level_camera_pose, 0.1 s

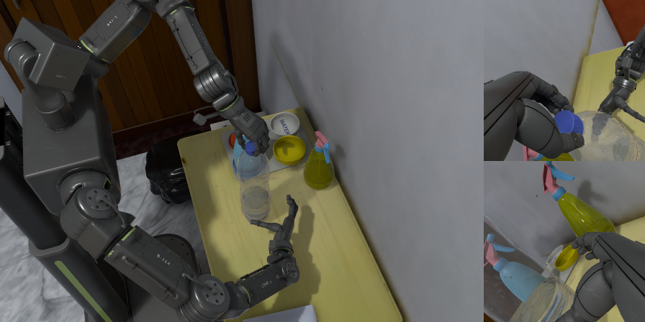R -27 1274 748, -59 5 80, 80 4 59, 81, tips 13 -25 94, 18 104 95, 4 104 96, -11 104 93, -24 99 77. L -63 1040 784, 0 100 0, -84 0 54, 25, tips 13 -19 105, 19 -56 106, 4 -59 106, -10 -50 101, -23 -52 92. Base. Camera 2083, -7 81 58, 100 8 0
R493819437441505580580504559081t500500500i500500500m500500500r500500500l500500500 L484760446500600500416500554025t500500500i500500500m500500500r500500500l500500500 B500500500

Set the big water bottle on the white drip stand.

R498816431441505580580504559080l500501499 L484758446501600500416501554010t502474491i498514496m501511496r500503499
